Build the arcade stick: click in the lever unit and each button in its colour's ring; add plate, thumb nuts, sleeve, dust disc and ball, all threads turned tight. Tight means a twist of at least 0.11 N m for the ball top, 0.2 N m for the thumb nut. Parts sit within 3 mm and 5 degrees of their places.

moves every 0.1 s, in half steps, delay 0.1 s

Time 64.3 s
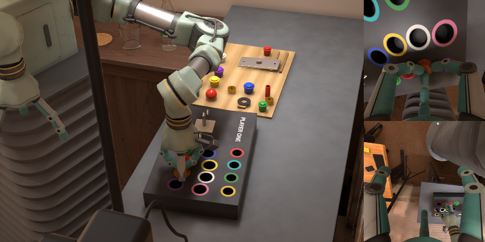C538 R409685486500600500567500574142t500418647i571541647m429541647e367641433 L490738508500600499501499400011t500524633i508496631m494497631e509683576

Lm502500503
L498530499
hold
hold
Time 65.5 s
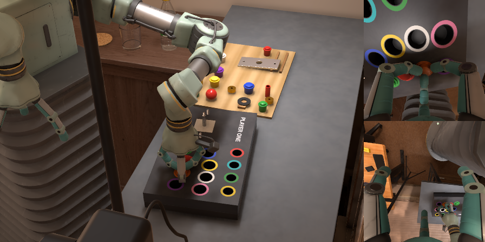C538 R410685485500600500567500574142t500418647i571541647m429541647e367641433 L490738507500600500501500400021t500524632i514492629m486492629e509684576

L496498505i504497502
Li499500500m499499501
Li497502499
Lm502501500
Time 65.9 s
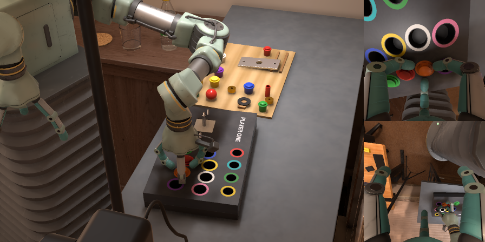C538 R409685486500600500567500574142t500418647i571541647m429541647e367641433 L490739508500600500501500400040t500527633i525485633m475486633e509684576

hold
Lt500499500i499501500m501501500
L498490503t500495500i496502500m504503500
L498480503
L498478503t500496500i496502500m504502500e501494496
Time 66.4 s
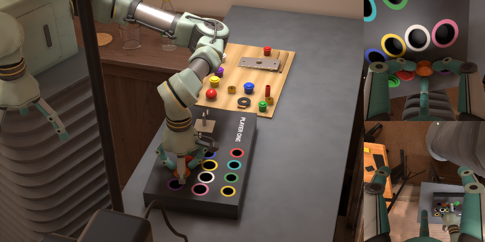C538 R410685486500600500567500574142t500418647i571541647m429541647e367641433 L490739508500600500501500400035t500525633i523487632m478487633e509684576

Lt500497500i496502500m505502500e499498494
Lt500497500i496502500m505502500
L499496502t500497500i496502500m504503500
Lt500496500i496502500m504503500
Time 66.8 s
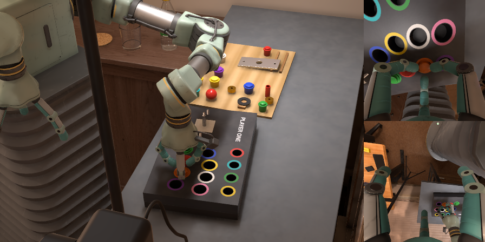C538 R409685486500600500567500574142t500418647i571541647m429541647e367641433 L490736508500600500501500400024t500521633i518490632m483490633e509683576

Lt500496500i496502500m504503500
Lt500496500i496503500m505502500
Lt500496500i496503500m505502500
Lt500496500i496503500m505502500
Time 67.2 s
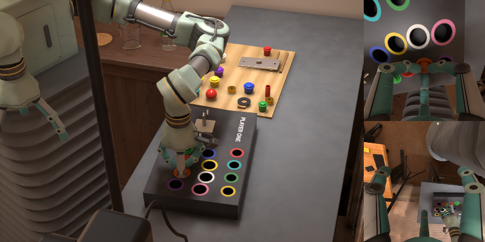C538 R409685486500600500567500574142t500418647i571541647m429541647e367641433 L490736508500600500501500400014t500516633i513492633m488493633e509683576

Lt500495500i496502500m505503500
Lt500495500i496502500m505503500
L500502503t500495500i495502500m504503500
L499508502t500495500i495502500
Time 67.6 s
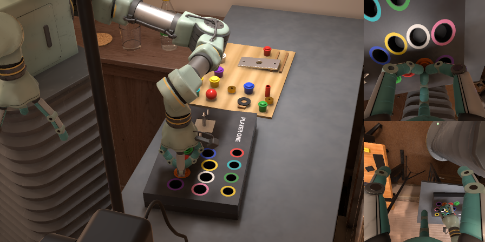C538 R409685486500600500567500574142t500418647i571541647m429541647e367641433 L490736508500600500501500400004t500511633i509495633m493496633e509683576

L499516502t500496499i497502499m502501498
L499526502t500497497i496502497m505503496
L499536502t500491493i489507490m513508490
L499538502t500484486i479513479m522514478
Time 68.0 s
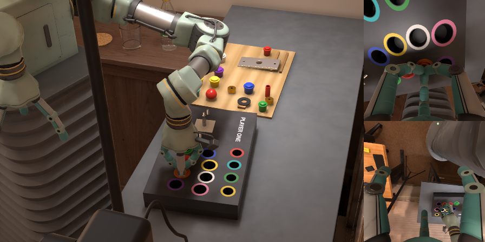C538 R409685486500600500567500574142t500418647i571541647m429541647e367641433 L490737508500600499501499400000t500508633i507495633m494496633e509684576

Lt500477480i472517468m529517467
L500534503t500479483i473515471m527517470
hold
hold
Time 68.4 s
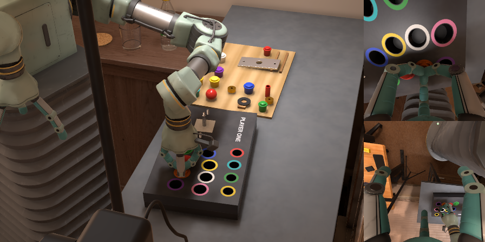C538 R409685486500600500567500574142t500418647i571541647m429541647e367641433 L490738508501600499501499400000t500506630i506497630m495496630e509684576

hold
L499510504t500481484i474515473m526517472
L499488504t500493493i486508486m514510486
L501470506t500513500i507496499m491497499
L501452511t500524502i520488502m478488502
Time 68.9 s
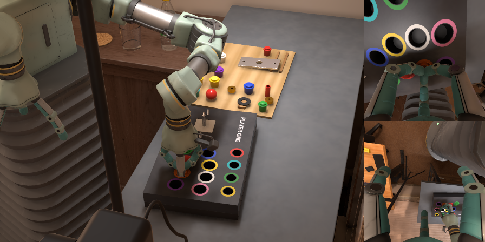C538 R409685486500600500567500574142t500418647i571541647m429541647e367641433 L490738508501600499501499400000t500506631i506497631m496496631e509684576

L505430539500494500500t500523503i521487503m478487503
L510422573500488500500i516490503
L518432607500480500500e527470593
L527450629500478500500e524480619
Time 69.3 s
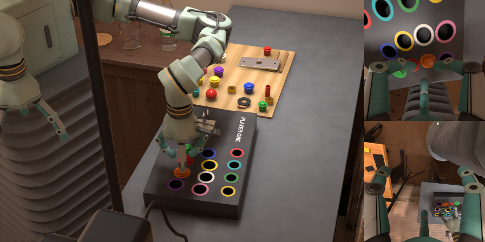C538 R410685485500600500567500574142t500418647i571541647m429541647e367641433 L491729512500600500503500400042t500530633i525486633m476486632e511678579

L532470643500474500500e517494636
L534486647502474501500m499500500
L532496648502474501500
L531502647502474501500
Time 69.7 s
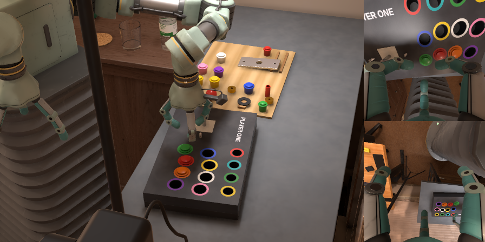C538 R410685486500600500567500574142t500418647i571541647m429541647e367641433 L496723533500600499516499401047t500531633i527484633m473484633e515676600

L531508647500474500500
L529510646501474498500
L529514646501474498500
L529516646503474500500
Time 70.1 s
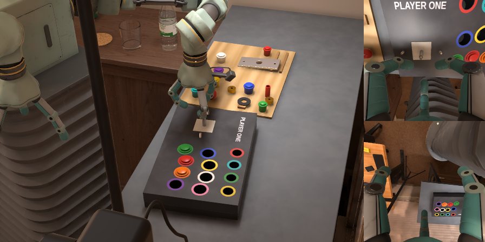C538 R410685486500600500567500574142t500418647i571541647m429541647e367641433 L500724553500600499528499404047t500531633i527484633m473484633e512675625

L532518646500474500500
L529518646500474500500
L529518646500474500500
L529518646500474500500
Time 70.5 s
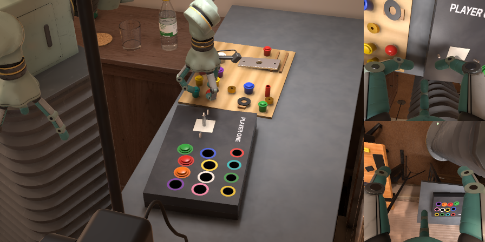C538 R410685486500600500567500574142t500418647i571541647m429541647e367641433 L506728579500600500543499410047t500531633i527484633m473484633e502670650

L530520644500474500500
L530522644500474500500
L530524644501474498500
L529526643501474498500
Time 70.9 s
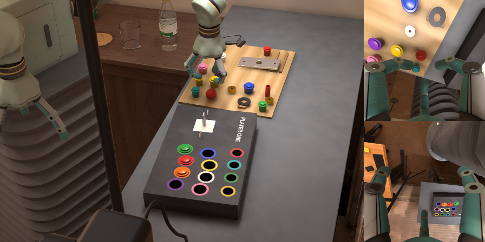C538 R410685486500600500567500574142t500418647i571541647m429541647e367641433 L511731602500600499556500417047t500531633i527484633m473484633e488658668

L528528640501474498500
L527532632500476500500
L522534603500482500500
L513534568500488500500
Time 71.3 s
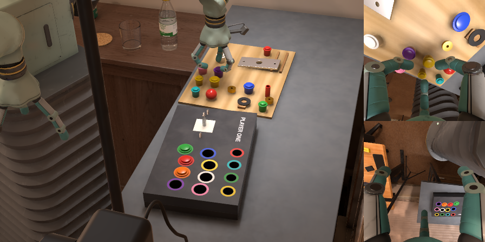C538 R410685486500600500567500574142t500418647i571541647m429541647e367641433 L517736625500600500567500426047t500531633i527484633m473484633e477648676

L504524534
L499514514
L498504503501498498500
hold
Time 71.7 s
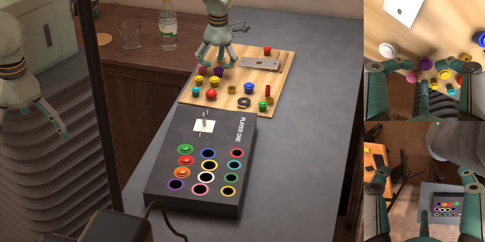C538 R410685486500600500567500574142t500418647i571541647m429541647e367641433 L519741633500600499571500429047t500531633i527484633m473484633e475647677

hold
hold
hold
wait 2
L497496498
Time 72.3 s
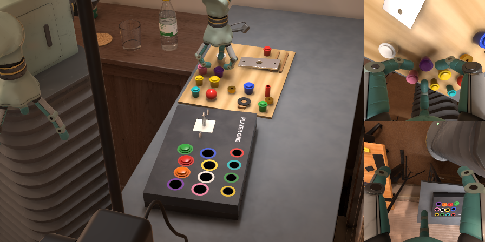C538 R410685486500600500567500574142t500418647i571541647m429541647e367641433 L519741633500600500571500430047t500531633i527484633m473484633e475647677

hold
hold
L496498499
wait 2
L498514499t500497500i496502500m504502500
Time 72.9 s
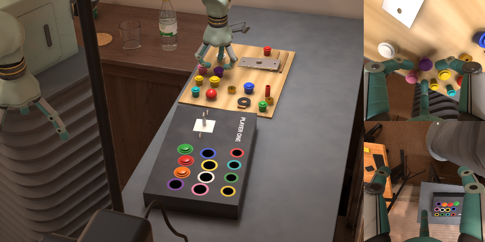C538 R410685486500600500567500574142t500418647i571541647m429541647e367641433 L518741633500600500571500430047t500531633i527484633m473484633e475647677

L497528498t500496500
L497538498i496503500m504502500
L498536499t500494500i496503500m504503500
L498526499t500494500i496503500m504503500
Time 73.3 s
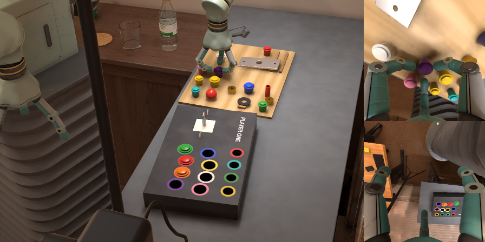C538 R410685486500600500567500574142t500418647i571541647m429541647e367641433 L518746633500600500571500430039t500528633i524487633m476486633e477649676

L498516499i495502500m504503500
Lt500497500i495502500m505502500
L497498500t500502500i495502500m505502500
L497480498t500502499i499500499m501500499
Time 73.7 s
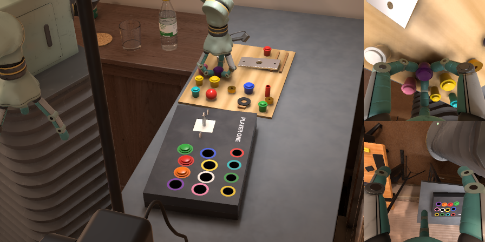C538 R410685486500600500567500574142t500418647i571541647m429541647e367641433 L519749633500600500571500430029t500522633i519489633m480489633e478650675

L496460492500502500500t500499498i497502497m503502497
L491428473500506500500t500495497i493504495m507504495e486492509
L483406447500512500500t500493497i491505495m509505495e492492504
L477402415500518500500i492504496m508504496e509506494
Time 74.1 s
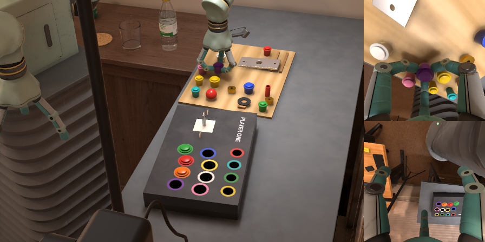C538 R410685486500600500567500574142t500418647i571541647m429541647e367641433 L518745632500600500571500429026t500523632i518490631m482490631e477649676

L471410390500522500500t500494498i492504496
L467430372500526500500
L465444362500528500500
L463456358500530500500m508504496
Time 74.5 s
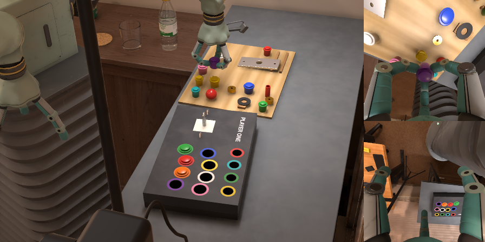C538 R410685486500600500567500574142t500418647i571541647m429541647e367641433 L514729614501600500561500421024t500521632i517490631m483491631e480650674

L462464355500530500500
L461470354500530500500
L459474353500530500500e596586372
L460478351500530500500e592572354
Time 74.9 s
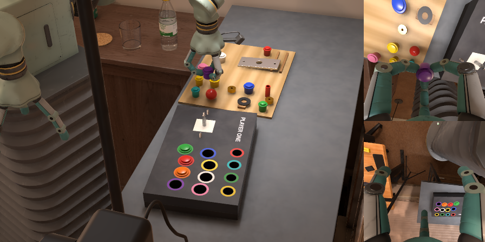C538 R410685486500600500567500574142t500418647i571541647m429541647e367641433 L509724591501600500547500412024t500521632i517490631m483491631e493663662

L460482351500530500500
L460486351500530500500
L460488351500530500500
L460490351500530500500
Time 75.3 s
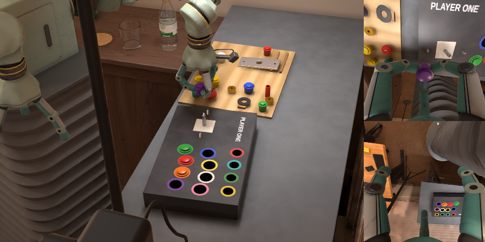C538 R410685486500600500567500574142t500418647i571541647m429541647e367641433 L504722570500600500534500406024t500521632i517490631m483491631e507673639

L460492351500530500500
L460494351500532500500
L460496351500532500500
L460500351500532500500
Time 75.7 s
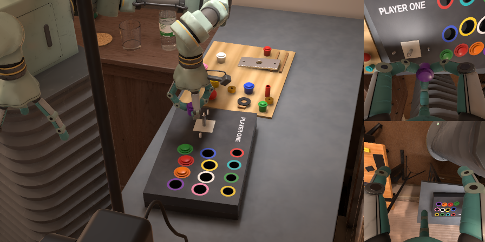C538 R410685486500600500567500574142t500418647i571541647m429541647e367641433 L497721543500600500516500401024t500521632i517490631m483491631e514676613

L460504351497530500500
L462510352497530500500
L462518355497530500500e470510356
L463534361498528499500e461518364
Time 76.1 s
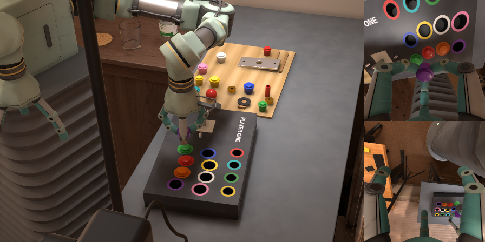C538 R410685486500600500567500574142t500418647i571541647m429541647e367641433 L491722519500600500499500400024t500521632i517490631m483491631e514676588

L466548373498526499500
L475558405498520499500
L484558442e475518448
L492550474e485518476
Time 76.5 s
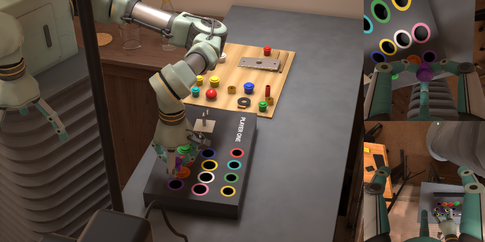C538 R409685485500600500567500574142t500418647i571541647m429541647e367641433 L486729500500600501485501401024t500521632i517490631m483491631e507679568

L498536493
hold
hold
hold
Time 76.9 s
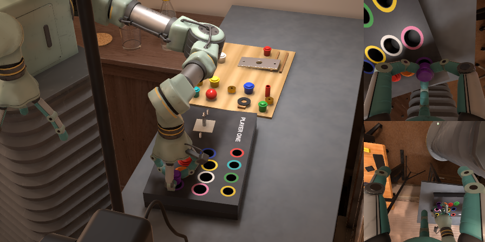C538 R409685486500600500567500574142t500418647i571541647m429541647e367641433 L486735497500600500484500401024t500521632i517490631m483491631e506681565

L499498502
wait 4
L499498504
L501498506
hold
hold
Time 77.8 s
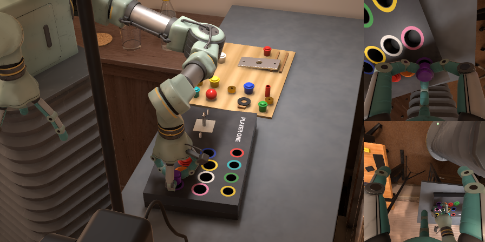C538 R409685486500600500567500574142t500418647i571541647m429541647e367641433 L486736498500600500484500401024t500521632i517490631m483491631e506681565

L499496502500502500500
L499496502
hold
L499500502500500500500t500497498i496502498m504502498
L499506502t500499500i499500500m501500500
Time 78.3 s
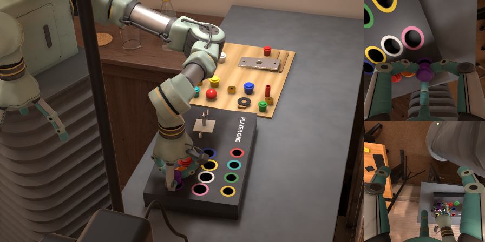C538 R409685486500600500567500574142t500418647i571541647m429541647e367641433 L486735498500600500483500401024t500521632i517490631m483491631e506681565

L499512502t500502500i501499500m499499500
L499520502t500503500i502499500m498499500
L498518503t500504500i503498500m497498500
L498512503t500503500
